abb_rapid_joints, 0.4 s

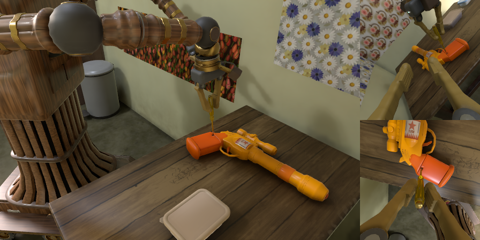R joints 99 16 71 60 100 73 93, 616 -123 149, 13 2 -99, -76 -64 -11, 12. L joints 107 26 37 77 59 -39 20, 616 58 204, 35 -90 -24, -88 -23 -41, 28. Torso joints 114. Camera 570 -762 521, -6 83 -55, 100 6 -1
T_ROB_R: MoveAbsJ [98.5,16.1,71.3,60.5,100.3,73.3,92.9], vmax, fine, tool0;
T_ROB_R: g_MoveTo 12.0;
T_ROB_L: MoveAbsJ [106.7,25.7,37.5,77.5,59.0,-39.0,19.9], vmax, fine, tool0;
T_ROB_L: g_MoveTo 28.0;
Set_torso [114.0];

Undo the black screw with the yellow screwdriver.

T_ROB_R: MoveAbsJ [98.5,16.3,71.3,60.9,100.3,73.4,93.1], vmax, fine, tool0;
T_ROB_R: g_MoveTo 0.0;
